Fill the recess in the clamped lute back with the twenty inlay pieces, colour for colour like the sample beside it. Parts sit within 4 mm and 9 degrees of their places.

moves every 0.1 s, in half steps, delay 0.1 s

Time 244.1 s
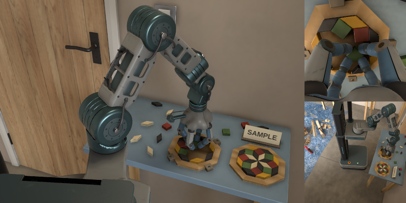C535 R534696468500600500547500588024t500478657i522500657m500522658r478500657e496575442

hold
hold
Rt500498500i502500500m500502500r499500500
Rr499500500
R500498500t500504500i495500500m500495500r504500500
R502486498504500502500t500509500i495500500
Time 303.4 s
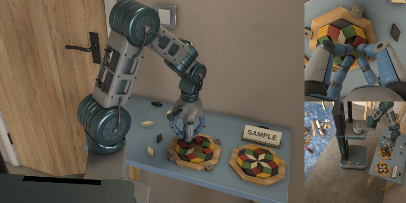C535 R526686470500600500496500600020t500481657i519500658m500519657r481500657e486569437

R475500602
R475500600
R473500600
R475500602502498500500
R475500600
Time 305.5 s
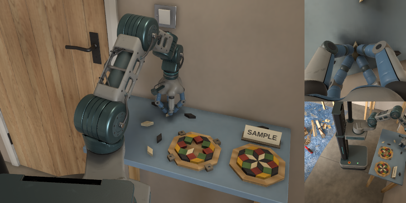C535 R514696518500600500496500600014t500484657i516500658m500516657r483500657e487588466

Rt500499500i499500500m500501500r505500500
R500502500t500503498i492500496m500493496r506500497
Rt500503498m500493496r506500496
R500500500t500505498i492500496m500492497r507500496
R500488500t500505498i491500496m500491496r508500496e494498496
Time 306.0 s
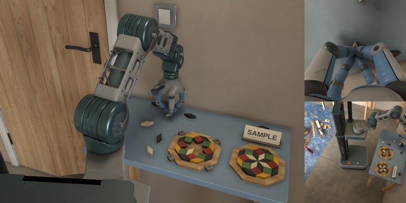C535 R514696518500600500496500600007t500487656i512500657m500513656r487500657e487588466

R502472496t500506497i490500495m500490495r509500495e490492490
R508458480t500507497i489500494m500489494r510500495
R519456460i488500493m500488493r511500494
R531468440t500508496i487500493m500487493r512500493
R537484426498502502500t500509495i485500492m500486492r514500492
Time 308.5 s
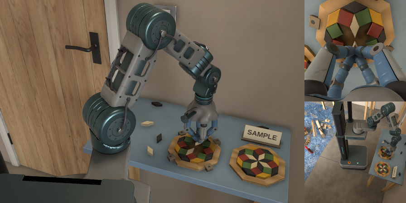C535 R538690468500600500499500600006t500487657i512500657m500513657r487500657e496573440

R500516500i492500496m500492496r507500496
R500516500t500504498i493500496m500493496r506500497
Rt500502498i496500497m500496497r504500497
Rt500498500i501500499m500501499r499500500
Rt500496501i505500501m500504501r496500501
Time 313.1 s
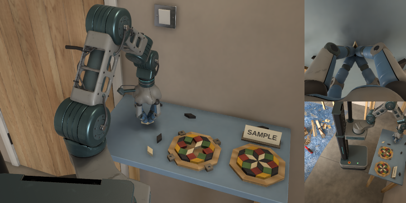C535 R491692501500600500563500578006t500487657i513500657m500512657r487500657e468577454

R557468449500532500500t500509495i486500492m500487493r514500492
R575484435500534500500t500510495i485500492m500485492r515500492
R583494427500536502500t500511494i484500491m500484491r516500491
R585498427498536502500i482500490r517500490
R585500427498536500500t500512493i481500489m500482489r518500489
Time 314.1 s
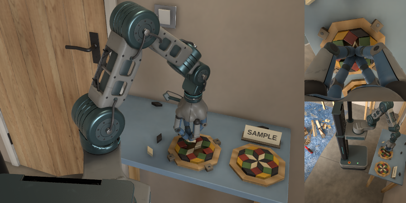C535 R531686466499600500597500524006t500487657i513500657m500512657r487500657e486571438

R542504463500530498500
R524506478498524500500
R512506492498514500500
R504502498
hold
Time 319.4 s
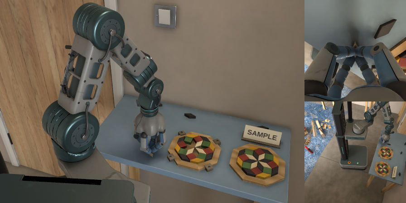C535 R494696462500600500592500460006t500488657i512500657m500513657r487500656e465570434

R522460504500490500500t500508496i488500494m500489494r511500494
R544458507500482500500i487500493m500488493r512500493
R568470511500478500500t500509495i486500492m500487493r513500493
R582484515500478500500t500510495i485500492m500485492r515500492
R590494517500476500500t500511494i483500491m500484491r516500491
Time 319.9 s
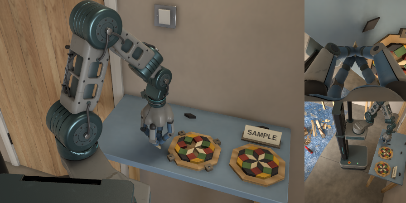C535 R502687463500600501596500471006t500488657i512500657m500513657r487500657e465568432

R590500515500476500500i482500490r517500491
R584500513500478500500t500512493i481500489m500482490r518500490
R574500513500478500500t500513493i480500488m500481489r519500489
R552504509500478500500
R532508506500480498500
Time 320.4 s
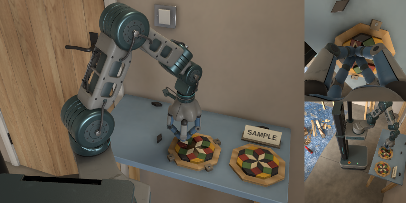C535 R525686467500600500600500492006t500488657i512500657m500513657r487500657e481572437

R514504504500486498500
hold
R500500500
R500500498
R500502498t500512493i481500489m500482489r518500489
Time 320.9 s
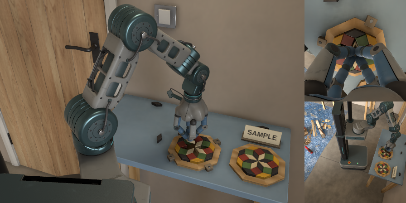C535 R529687468500600500600500503006t500488657i512500657m500513657r487500657e485573439

R498510500t500510495i485500492m500486492r514500492
R496518502t500508496i487500493m500488494r512500494
R496520502500498500500t500507497i489500495m500490495r510500495
R498518500t500506497i491500495m500491495r509500495
R500516500t500505497m500492496r508500496
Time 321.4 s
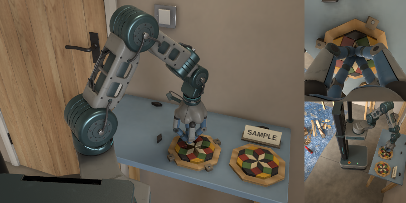C535 R529690468500600500600500503006t500488657i512500657m500513657r487500657e486574440

R500514500i492500495m500493496r507500496
R500510500t500503498i495500497m500496497r504500497
Rt500498500i501500499m500501499r499500499
Rt500495501i505500501m500504501r496500501
Rt500495501i505500501m500505501r496500501
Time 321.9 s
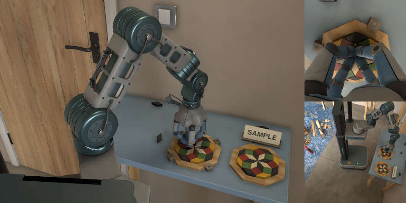C535 R529693468500600500600500504006t500488657i513500657m500513656r487500656e487575441

Rm500504501
hold
hold
R500484500
R502470504t500498500i502500500m500502500r498500500
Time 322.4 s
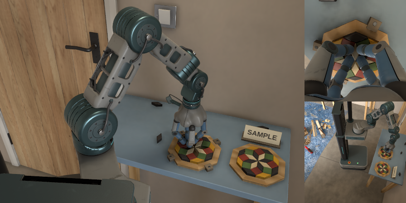C535 R529693468500600500600500504016t500483658i517500658m500518657r483500657e487575441

R504466526500494500500
R507472550500488500500
R509484570500486500500
R511494582500484500500
R513500586500484500500
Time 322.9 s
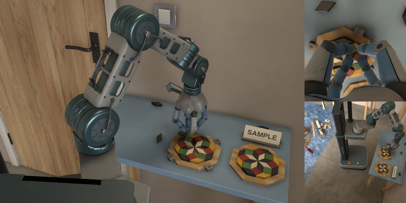C535 R530686480500600500599500512020t500481658i519500658m500519658r481500657e486575443

R513502586500484500500
R511500586502484500500
R511500586502486500500
R511500580502486500500
R509502572502484500500
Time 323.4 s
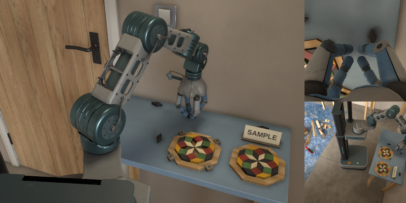C535 R534686503500600500597500526020t500481658i519500658m500520658r481500657e492583455

R507504552502484500500
R504506532502486500500
R502504514
hold
R500500500500498500500
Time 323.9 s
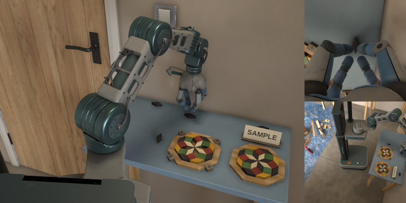C535 R535687513500600500593500536020t500481658i519500658m500520658r481500657e496589462

hold
hold
R500522500e498514504
R500544500
R500546500
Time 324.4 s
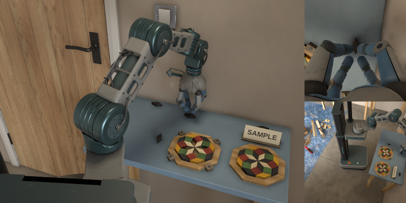C535 R535690513499600500593500537020t500481658i519500658m500520658r481500657e496590462

R500530500t500506500i494500500m500495500r505500500
R500514500
R500506500t500506500i494500500m500495500r505500500
R500502500t500502500i499500500m500495500r505500500
Rt500502499i498500499m500499500r501500500
Rt500507496i490500495m500492496r507500496
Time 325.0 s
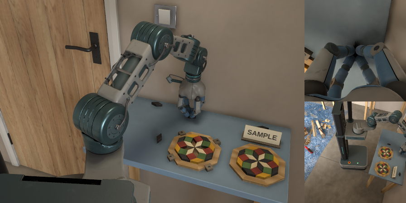C535 R535696513500600500593500537009t500486658i515500658m500514658r486500658e497594464

hold
R500500500i491500496m500492496r508500496
R500488500t500507497i490500495m500492496r508500496
R502472496500498500500i489500495m500491495r510500495
R504458478500490498500t500508496i488500493m500489494r511500494
R505456456500484500500t500509496i486500493m500488494r512500494
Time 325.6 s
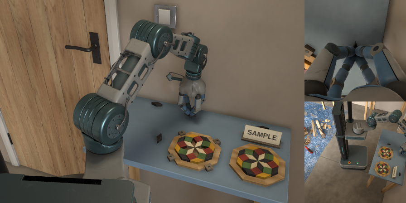C535 R535692512500600500592500538006t500488657i512500657m500513657r487500657e496592463

R507468428500482500500t500510495i485500492m500487493r513500493
R513484406500482500500i484500491m500486492r514500492
R513494398500482500500t500511494i483500490m500485491r516500491
R511498396498482500500t500512493i482500489m500483490r517500490
R511500396498480500500t500513493i481500489r518500490
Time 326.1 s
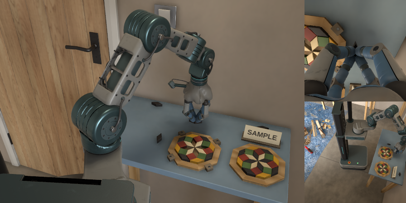C535 R538686490500600501585499553006t500488657i512500658m500513657r487500657e494581451

R511500398498480502500i479500488m500481489r519500489
R511500410498482502500t500514492i479500487m500480488r520500488
R509500424498482500500
R507504446498482500500
R506506468498482500500
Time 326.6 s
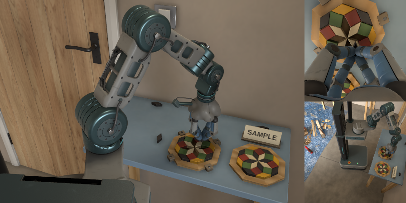C535 R540686466500600501574499568006t500488657i512500658m500513657r487500657e493574439

R502504486
R500502496
hold
hold
R500508502
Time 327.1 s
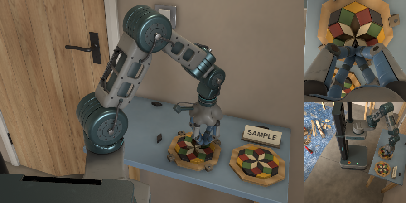C535 R541687463500600500569500572006t500488657i512500658m500513657r487500657e494573438

R498518500
R498520500
R500518500
R500516500e502512504
R500514500
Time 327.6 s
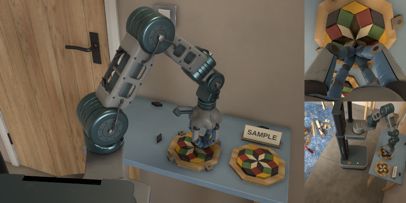C535 R541691463500600500569500572006t500488657i512500658m500513657r487500657e496575439

R498508500
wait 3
R500500500
hold
Rt500510495i485500491m500486492r514500492
Rt500501498i496500496m500496497r504500497
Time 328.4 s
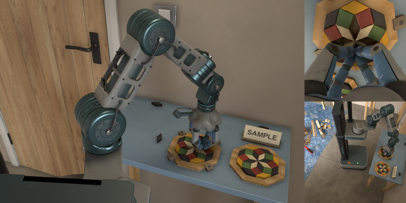C535 R540693463500600500569500572006t500488657i512500658m500513657r487500657e496576439

Rt500495500i504500500m500504500r496500500
Rt500494500i505500500m500505500r495500500
Rt500495501i506500501m500505501r495500501
R500498500i503500501
R500486500
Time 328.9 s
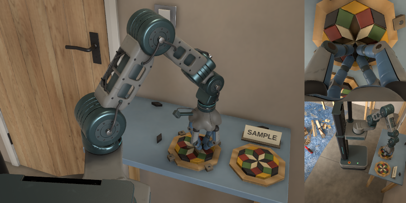C535 R540693463500600500569500572016t500482657i517500657m500517657r483500657e496576439

R498472500500496500500t500498500i502500500m500502500r498500500
R486468504500486500500
R474474510500474500500t500499500
R464484516500466500500
R460492519500462500500
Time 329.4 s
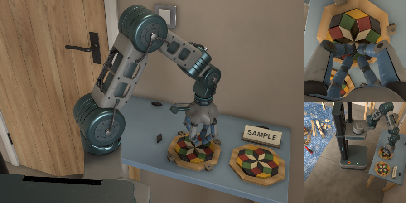C535 R537686465500600500559500581020t500481657i519500657m500519657r481500657e491573438

R458498519500462500500
R458500519500462500500
R458500517500462502500
R458500517500462502500
R456500517500462500500
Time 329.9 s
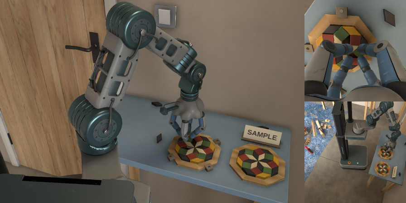C535 R525686470500600500527500596020t500481657i520500657m500519657r481500657e484571438

R456500519500462500500
R456500519500462500500
R458500519500462500500
R458500517500462500500
R456500517500462500500
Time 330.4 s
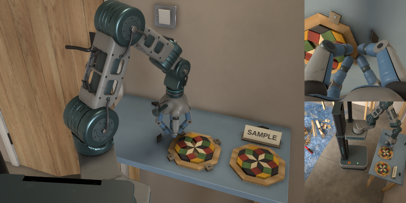C535 R514686475500600500491500600020t500481657i520500657m500519657r481500657e477570439

R458500519500462500500
R458500517500462500500
R466504514500468500500
R476506510500476500500
R488504506500486500500
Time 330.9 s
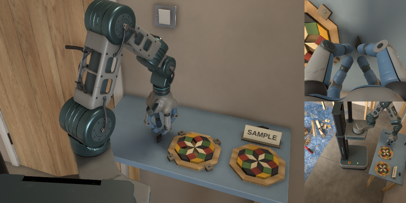C535 R503687479500600500459500591020t500481657i520500657m500519657r481500657e471569440

R496502502
hold
hold
R500522500500504502500
R500544500500508502500
R500544500
